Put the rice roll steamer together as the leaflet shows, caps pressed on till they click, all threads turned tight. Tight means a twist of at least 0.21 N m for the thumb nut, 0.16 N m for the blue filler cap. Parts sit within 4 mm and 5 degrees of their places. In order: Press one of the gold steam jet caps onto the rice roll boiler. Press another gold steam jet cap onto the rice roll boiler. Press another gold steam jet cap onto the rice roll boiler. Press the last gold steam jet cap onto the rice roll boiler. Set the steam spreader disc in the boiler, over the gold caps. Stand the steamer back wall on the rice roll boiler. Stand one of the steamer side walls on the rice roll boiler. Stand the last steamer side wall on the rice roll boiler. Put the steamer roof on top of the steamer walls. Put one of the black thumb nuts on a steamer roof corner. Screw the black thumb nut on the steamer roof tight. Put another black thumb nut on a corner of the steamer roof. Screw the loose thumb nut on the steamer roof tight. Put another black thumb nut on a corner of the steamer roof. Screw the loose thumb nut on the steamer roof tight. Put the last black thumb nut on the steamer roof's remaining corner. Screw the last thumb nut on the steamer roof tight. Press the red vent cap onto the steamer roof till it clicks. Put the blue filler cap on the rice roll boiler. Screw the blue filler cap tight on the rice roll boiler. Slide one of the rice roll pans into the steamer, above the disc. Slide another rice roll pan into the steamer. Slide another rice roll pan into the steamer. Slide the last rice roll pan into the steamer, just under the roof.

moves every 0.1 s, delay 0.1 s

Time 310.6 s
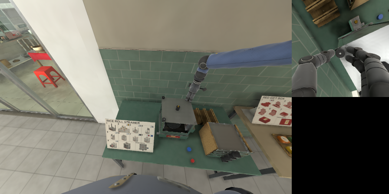C546 R602665407500600500452500413033t500472676i515526678m485527678e653523327

R499498499500449500500e490486505
R499499499500448500500
R498497499500449501500e489486505
R498498498500449501500
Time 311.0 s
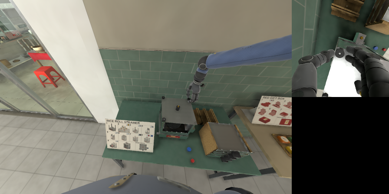C546 R602665407500600500524500403033t500472676i515526678m485527678e649517329

R499498499501449500500
R499499499501449500500e486486506
R499498499500449500500
R499497499500450500500e491494505
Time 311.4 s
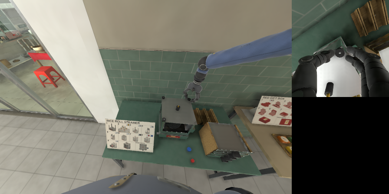C546 R602665407500600500584500445033t500472676i515526678m485527678e644510330

R499498498500451500500e499502502
R499499499500455501500e507510499
R499498499500460501500e513519497
R500498499500474500500e513519497
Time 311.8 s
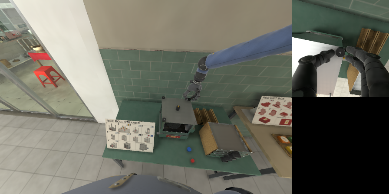C546 R602665407500600500599500513033t500472676i515526678m485527678e643509331

R499499498500488500500
hold
hold
hold
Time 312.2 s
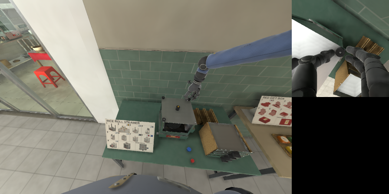C546 R602665406500600500593500537032t500472676i515526678m485527678e646513330

hold
Rt500504500i500495500m500495500
hold
Rt500504500i500495500m500495500
